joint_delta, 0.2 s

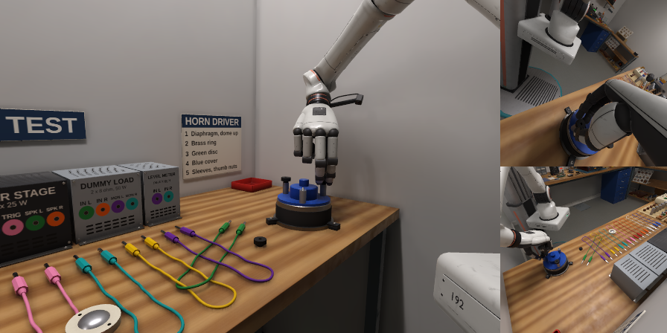R joints 72 35 82 -23 119 166, 259 -451 914, 0 0 -100, 20 98 0, 19, tips 22 46 176, 33 85 178, 9 86 178, -14 57 92, -30 56 83. Torso joints 465. Base. Camera 422 260 1038, 4 -99 -14, -100 -4 0

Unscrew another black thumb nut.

R454515476365564311483t502519495i499493497m499492497r500500496l501501496 B500500500
